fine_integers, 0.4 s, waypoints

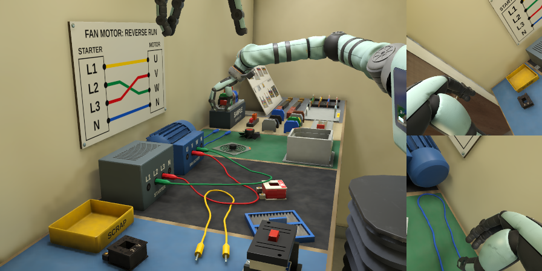R 548 -517 117, 0 0 -100, 99 11 0, 22, tips 13 22 104, 20 56 105, 5 57 105. L 467 310 392, 0 0 -100, -100 0 0, 80, tips 13 6 104, 18 -86 105, 3 -86 105. Base. Camera 385 801 391, 16 -95 -27, -99 -17 -1
54763,-51721,11707,-20867,-23418,-27,2189,1269,2215,10435,1989,5649,10500,537,5678,10509,46742,30951,39223,22188,-22237,14,7954,1269,642,10450,1785,-8556,10545,345,-8588,10527,0,0,0

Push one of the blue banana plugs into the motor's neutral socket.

57816,-60952,6161,-25970,-17656,38,2196,1284,2208,10433,1988,5705,10500,535,5685,10505,46774,30948,39212,22195,-22242,15,7957,1284,675,10468,1779,-8582,10557,341,-8593,10522,1,-7,-5
